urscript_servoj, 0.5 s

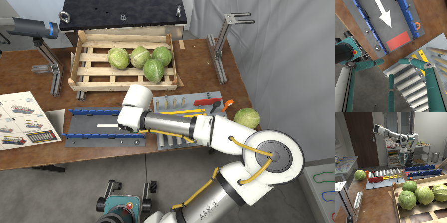R joints 136 49 -125 134 105 -71 131, 467 -177 133, 0 0 -100, 55 -83 0, 47, tips 0 -29 199, 26 15 200, -26 15 199. Torso joints 253. Base. Camera 227 -263 868, 41 -2 -91, 3 -100 3
servoj([2.3743, 0.8524, -2.1877, 2.3418, 1.8379, -1.2327, 2.2949])
rq_move(187)
set_thumb([0.000, -0.029, 0.199])
set_index([0.026, 0.015, 0.200])
set_middle([-0.026, 0.015, 0.199])
set_torso([0.253])
set_base([0.000, 0.000, 0.0000])

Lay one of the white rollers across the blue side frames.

servoj([2.1868, 1.0610, -2.1756, 2.3360, 1.6209, -1.2987, 2.5735])
set_thumb([0.000, -0.029, 0.200])
set_index([0.025, 0.015, 0.199])
set_torso([0.255])
